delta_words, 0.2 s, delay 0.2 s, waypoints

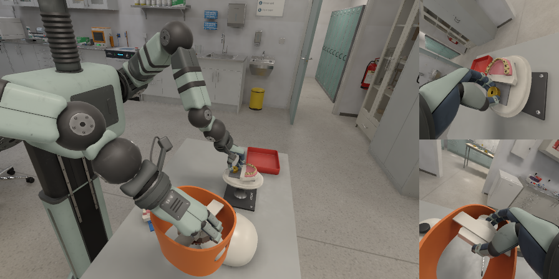R -3 347 299, 24 90 35, 82 0 -57, 54, tips 13 6 104, 20 74 105, 5 71 105, -8 37 47. L 109 472 663, 0 100 0, -77 0 -64, 19, tips 13 -27 104, 20 -57 105, 5 -60 105, -8 -35 48. Base. Camera 1448, 2 47 88, 100 -4 0

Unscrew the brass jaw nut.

R up 1 away 1 tipaway 0 close 14t502528495i498485499m500487497r500500500 L right 3 away 2 ccw 54 tipleft 1 close 15t502481493i498509498m500509498r500498499 B500500500
